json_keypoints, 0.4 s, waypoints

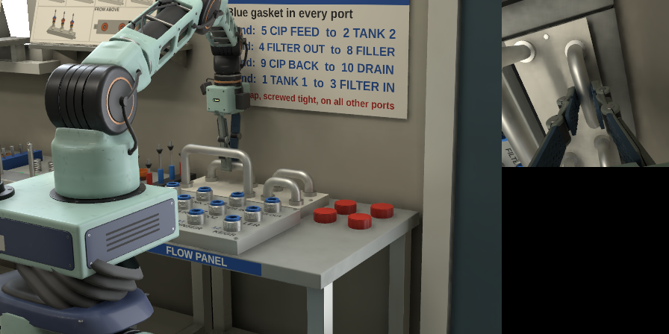R 670 199 78, -1 0 -100, 100 0 -1, 20. Base. Camera -889 -911 527, 81 54 -24, 55 -83 -2
{"arm": {"points": [670.3, 198.7, 197.8, 649.8, 198.7, 77.9, 689.5, 198.6, 77.7]}, "base": [0.0, 0.0, 0.000]}

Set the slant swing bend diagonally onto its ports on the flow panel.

{"arm": {"points": [670.2, 198.6, 224.1, 659.5, 198.6, 104.1, 679.5, 198.6, 104.0]}, "base": [-0.3, 0.0, 0.000]}
